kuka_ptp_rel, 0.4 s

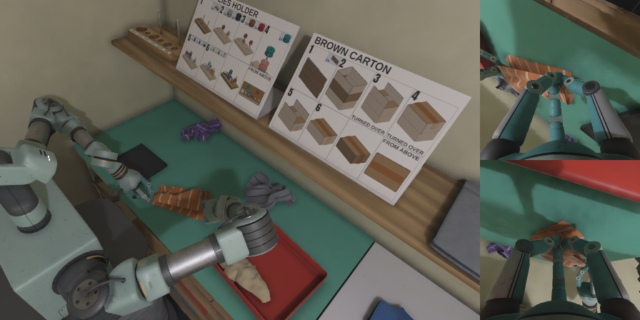R joints 107 26 -140 106 -62 13 65, 501 -44 35, 13 58 -80, -94 33 9, 0, tips 0 -8 144, 3 5 143, -6 -1 141. L joints 88 63 -116 143 -151 54 -138, 373 166 36, 34 -45 -82, -67 49 -55, 1, tips 0 7 147, 8 3 148, 6 -8 143. Torso joints 295. Base. Camera 47 -579 1043, 53 46 -71, 70 -71 6

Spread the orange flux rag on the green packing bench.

R: PTP_REL {A1 -0.70, A2 -0.30, A3 0.10, A4 -0.02, A5 -4.58, A6 0.98, A7 -7.87}
R: GRIP(19.1)
R: SET_thumb({thumb_x 0.0, thumb_y 1.7, thumb_z -0.7})
L: PTP_REL {A1 0.60, A2 -0.72, A3 -2.75, A4 -0.69, A5 -0.78, A6 -2.20, A7 -7.86}
L: GRIP(40.4)
